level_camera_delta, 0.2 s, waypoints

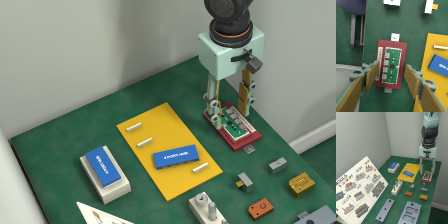R 71 936 860, -1 100 0, -88 -1 -48, 68. Camera 996, -6 73 68, 100 8 0

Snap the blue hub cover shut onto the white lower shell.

R490492493499502500504
